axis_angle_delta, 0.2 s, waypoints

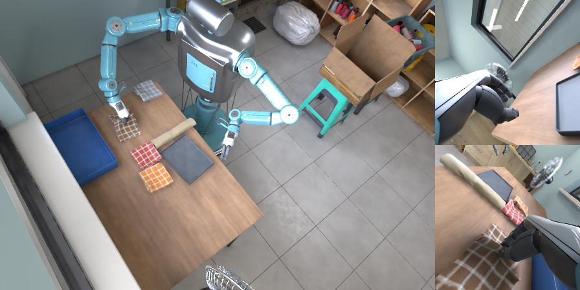R 566 -172 58, 0 0 -100, 34 94 0, 0, tips 14 36 126, 21 49 125, 4 50 125. L 426 379 114, 59 26 -77, -70 -31 -64, 28, tips 15 -25 125, 21 -68 125, 4 -68 125. Base. Camera 1124 619 1505, -46 -19 -87, -59 80 13

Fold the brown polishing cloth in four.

right position: -0.4 0.3 2.4; rotation: 0.00 0.21 0.98 0.4; thumb: 0.3 2.7 -1.0; index: -0.1 -1.4 -0.6; middle: 0.1 -0.6 -0.3
left position: 0.0 0.0 0.0; gripper: 2.8; thumb: 0.0 0.1 0.0; index: 0.0 0.0 0.0; middle: 0.0 0.0 0.0
base: 0.0 0.0 0.0
